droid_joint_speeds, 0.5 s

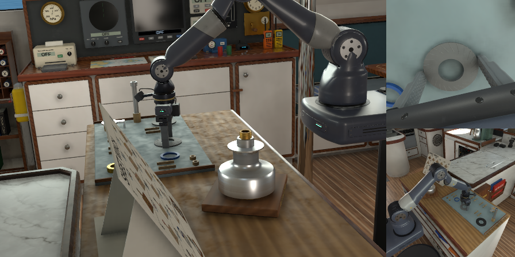R joints 8 62 66 0 52 6, 609 -75 882, 0 0 -100, -24 -97 0, 88. Torso joints 581. Base. Camera 770 1362 1368, -16 -94 -30, -98 19 -6

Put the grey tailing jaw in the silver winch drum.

[-0.01, -0.04, 0.02, 0.00, 0.02, 0.01, 0.27, 0.000, 0.000, 0.000, 0.000]
